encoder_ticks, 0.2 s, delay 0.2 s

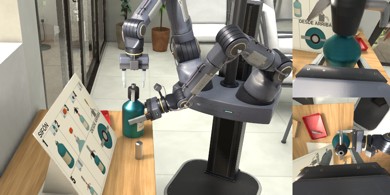R joints -28 20 -36 100 -10 62 147, 439 -269 225, 0 0 -100, -52 85 0, 60. L joints -33 73 10 99 -12 -42 -23, 442 -274 83, 47 -80 -37, -86 -50 0, 89. Torso joints 480. Base. Camera 1546 359 773, -80 -41 -43, -47 88 3
1735,2276,1643,3185,1940,2749,3716,60,1676,2881,2158,3179,1915,1575,1791,89,480,0,0,2048

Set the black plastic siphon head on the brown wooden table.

1641,2354,1479,3215,2058,2682,4005,60,1677,2884,2157,3179,1914,1573,1790,78,479,0,0,2048
